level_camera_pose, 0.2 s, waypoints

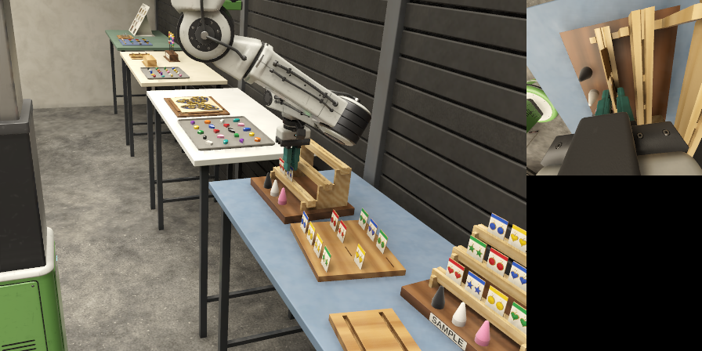R 115 567 1457, 0 100 0, 93 0 36, 14. Base. Camera 671, 2 38 92, 100 -5 0
R529642614500600500593500536014 B500500500

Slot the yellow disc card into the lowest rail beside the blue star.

hold
